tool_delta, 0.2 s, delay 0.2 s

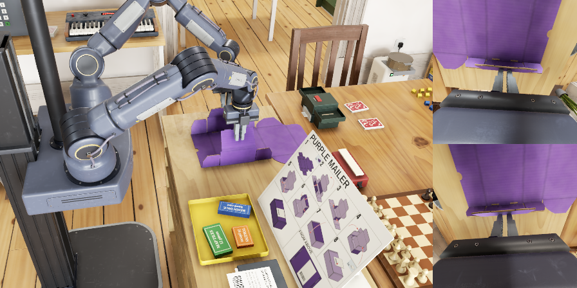R 107 884 1172, 0 100 0, 97 0 24, 9. L 62 881 1358, 0 100 0, -97 0 -24, 7. Base. Camera 1764, 2 62 79, 100 -3 0

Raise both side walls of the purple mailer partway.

R504500500500500500501 L504500501500500500501 B500500500
